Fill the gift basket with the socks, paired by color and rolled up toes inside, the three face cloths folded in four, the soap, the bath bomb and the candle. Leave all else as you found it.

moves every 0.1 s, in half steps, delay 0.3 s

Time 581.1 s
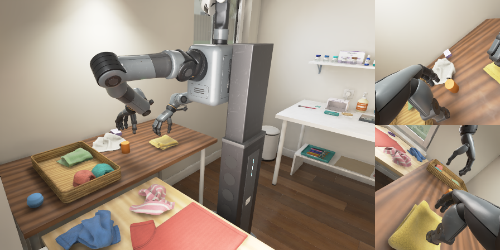C521 R465640582494600495423492436059t517509623i527584625m506585624r484585621e567576626 L424621537500600500574500433069t517496623i527411624m506410624r484410621e436530441

R510474540484526492500
R505482541480528490500m500499500
R508482540478528491500t500501500m500499500r500499500
R510482540478528491500t500500501i500499500
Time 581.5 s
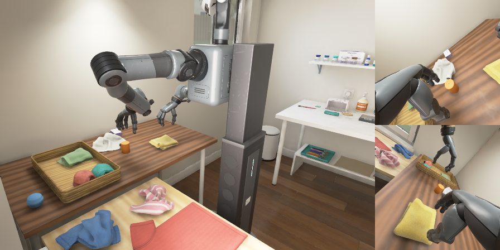C521 R471629591497600493412494452054t517512623i527583625m506583624r484583621e578571628 L425620537500600500574500433069t517496623i527411624m506410624r484410621e436530441

R511482539478528491500t500501500
R509482538478526489500
R508484540478526489500r500499500
R508484540478528491500i500499500m500499500e517480507
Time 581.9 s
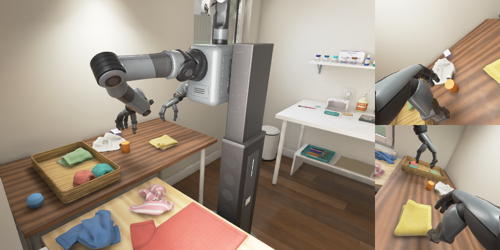C521 R473625599500597477404494473054t517512624i527582625m506582625r484582621e582568629 L424620537500600500574500433069t517496623i527411624m506410624r484410621e436530441

R511484539478528491500
R509486538478526496500
R509490536478524502500t500501500
R509492536478524506500t500501500m500499500
